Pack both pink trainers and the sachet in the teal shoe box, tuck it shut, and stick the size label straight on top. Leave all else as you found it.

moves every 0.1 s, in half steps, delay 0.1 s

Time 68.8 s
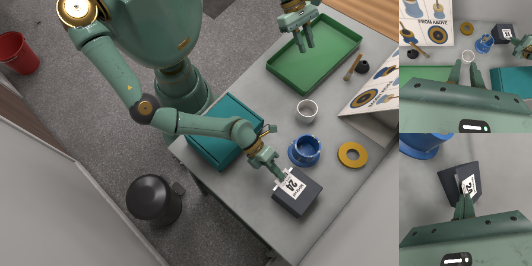C566 R536743311561557445542418462000e436684349 L561699401535574443415500448022e545687498

R500482500
R504464497e498478483
R505450496
R505440496
R501432498502500501500
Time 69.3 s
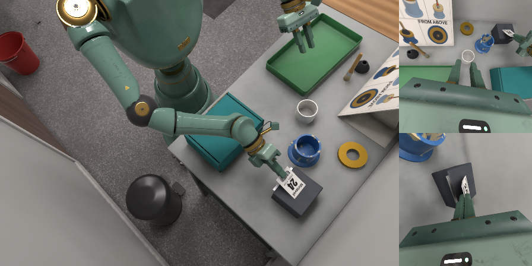C566 R536737311561557445542418462000e435681346 L561699401535574443415500448022e545687498

R495432506504500502500
R476446524506502505500
R456464545509502509500
R440480563513502514500e457490475
R427490575514502516500e455494478
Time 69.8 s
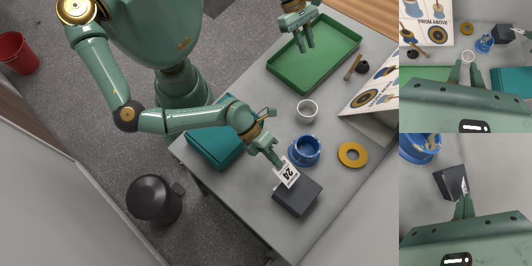C566 R530722317557563448546422457000e429675340 L561699401535574443415500448022e545687498

R421496581516504517500e459496483
R419498582516504517500e463496485
R420496580516504517500
R420496580518504518500
R422494579518504518500
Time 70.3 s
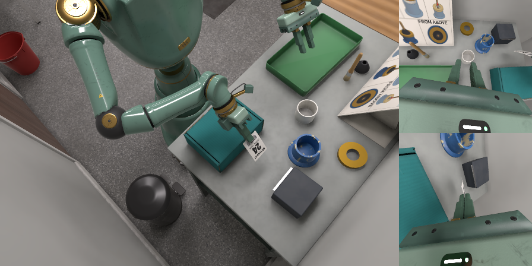C566 R509720338546577456555437446000e418674335 L561699401535574443415500448022e545687498

R426496576516502517500
R440498563513502514500
R457498543509502509500
R479500523
R494500508503502504500
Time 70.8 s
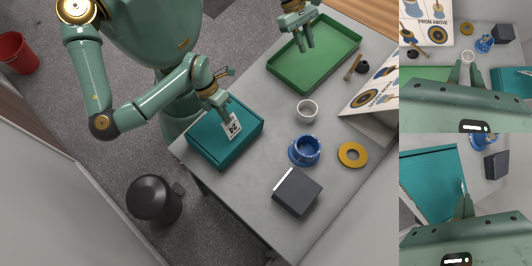C566 R494719354536586464561449439000e413673333 L561699401535574443415500448022e545687498

R499500502
hold
R499504502
R493520510
R485538519499500502500
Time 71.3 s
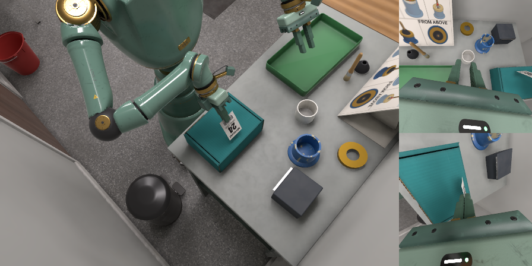C566 R493719354535587465561450438000e414673333 L561699401535574443415500448022e545687498

R478542525
R475536525
R473534526
R475532525
R484530518
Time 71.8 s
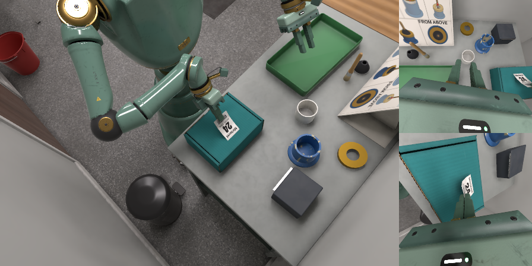C566 R487730361534587464561450439000e411679336 L561699401535574443415500448022e545687498

R490528511
R495524504
R496522503
R497514501
hold
